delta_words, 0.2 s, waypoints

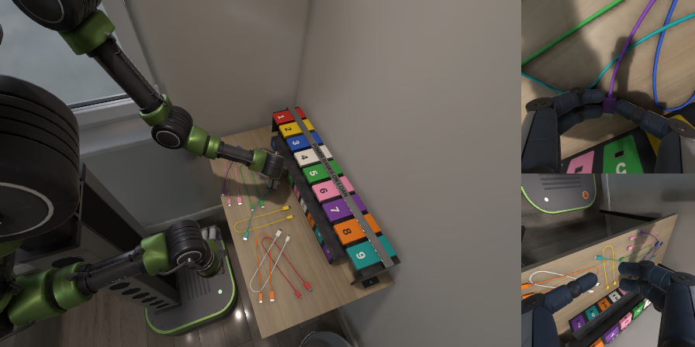R -119 733 255, 6 81 58, -27 -54 79, 25, tips 0 -22 130, 12 21 130, -12 21 130. L 72 911 589, 0 100 1, 31 -1 95, 12, tips 0 16 128, 12 -13 130, -12 -13 130. Base. Camera 910, 1 82 58, 100 -1 0

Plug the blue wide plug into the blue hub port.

R right 0 tipaway 0 open 1t500500500i500500500m500500500 L left 1 down 2 near 1 tipaway 0 close 12t500496499i500503499m500503499
